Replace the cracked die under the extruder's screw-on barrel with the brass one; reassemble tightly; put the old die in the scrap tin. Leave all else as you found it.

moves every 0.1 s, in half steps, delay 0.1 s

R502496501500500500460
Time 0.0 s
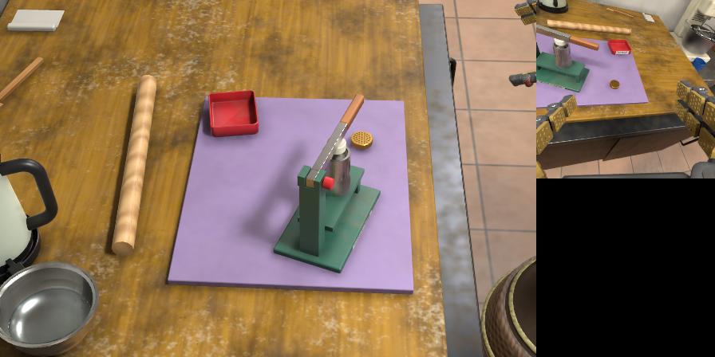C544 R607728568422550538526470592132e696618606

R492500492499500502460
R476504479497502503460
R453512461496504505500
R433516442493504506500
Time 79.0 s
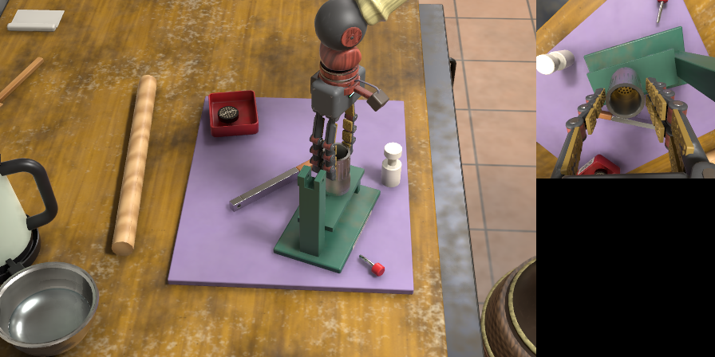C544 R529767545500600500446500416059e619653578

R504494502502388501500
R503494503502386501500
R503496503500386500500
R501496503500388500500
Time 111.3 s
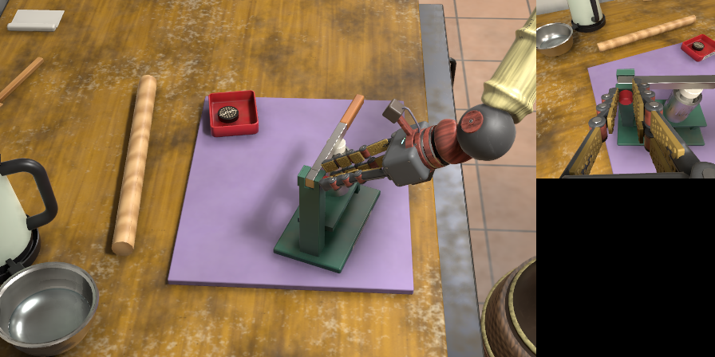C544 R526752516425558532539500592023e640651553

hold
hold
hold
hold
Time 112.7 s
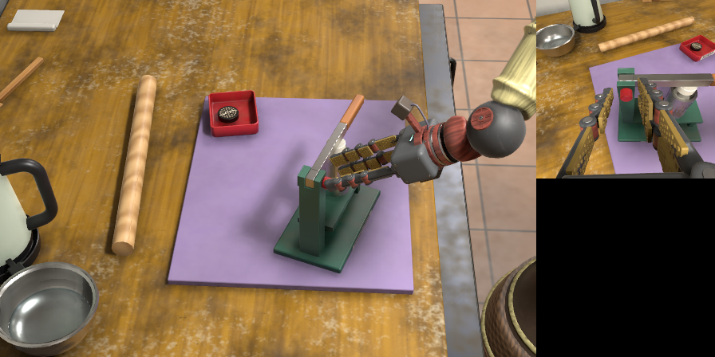C544 R530748514425558532539500592037e643649554

R546424484
R541412485
R533422488
R523444492
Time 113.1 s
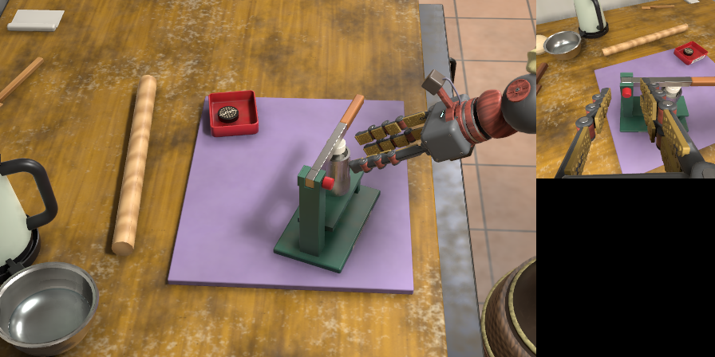C544 R539733510425558532539500592047e651641556

R512470498
R504486502
hold
hold
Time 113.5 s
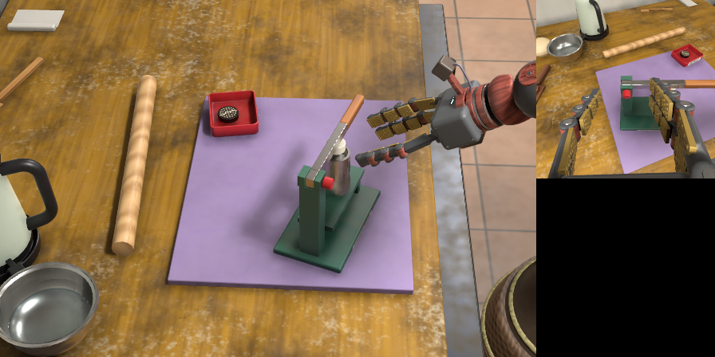C544 R541728509425558532539499592070e654638558

R504496502
hold
hold
hold
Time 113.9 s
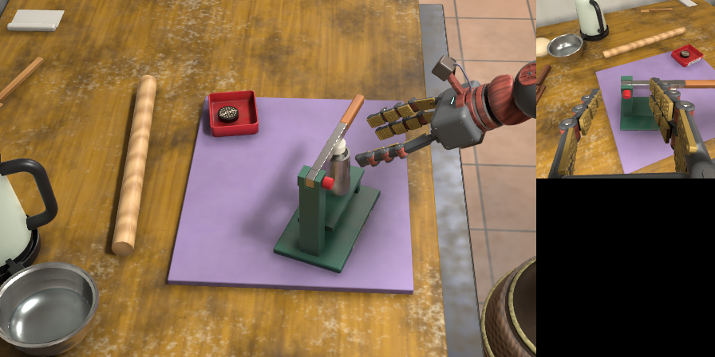C544 R541728509425558532539499592070e654638558

hold
hold
hold
hold
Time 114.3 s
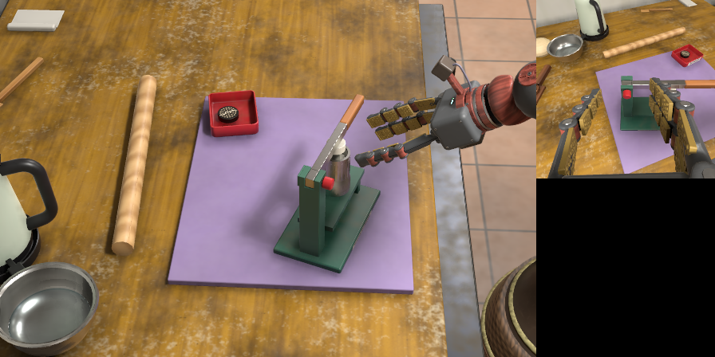C544 R541728509425558532539499592070e654638558

hold
hold
hold
hold
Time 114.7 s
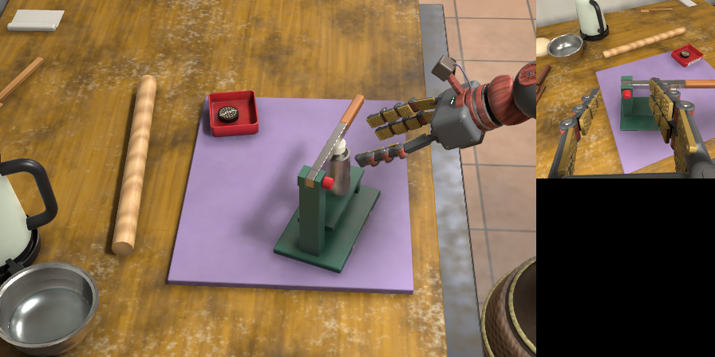C544 R541728509425558532539499592070e654638558

done
